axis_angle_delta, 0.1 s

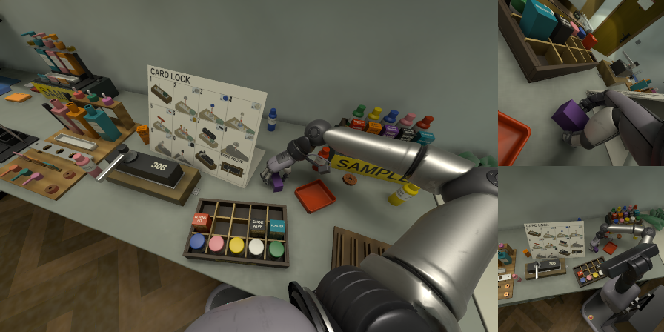R 410 -172 23, -2 1 -100, 5 100 1, 40, tips 13 13 105, 20 65 105, 5 66 105, -8 34 55. Base. Head -13 52. Camera 124 -19 495, 61 -13 -78, -22 -98 0

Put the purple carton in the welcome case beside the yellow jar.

position: 0.5 -0.1 0.9; rotation: 0.01 1.00 0.04 5.8; gripper: 4.0; thumb: 0.0 0.0 0.0; index: 0.0 0.0 0.0; middle: 0.0 -0.1 0.0; ring: 0.0 0.0 -0.1
